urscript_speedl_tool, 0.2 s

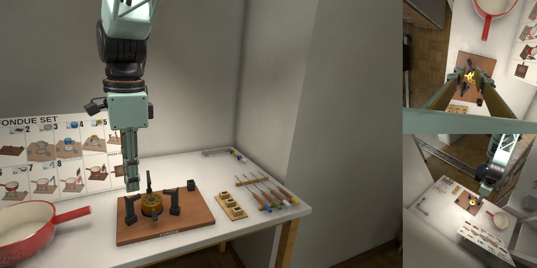R -179 318 508, -3 100 3, -42 -4 91, 30. Camera 1200, 1 34 94, 100 -3 0

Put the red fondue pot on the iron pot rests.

speedl(in_tool([0.255, 0.025, 0.010, -0.07, 0.08, -1.12]), a=5)
rq_move(204)
